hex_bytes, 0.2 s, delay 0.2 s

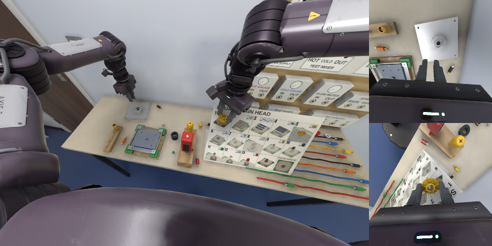R 149 355 287, 0 100 0, -54 0 84, 38. L -298 486 520, 0 100 0, 32 0 95, 14. Base. Camera 635, 0 81 58, 100 0 0

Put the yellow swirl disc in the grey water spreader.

800800800800800800B51800800800800800800DFB815A68803
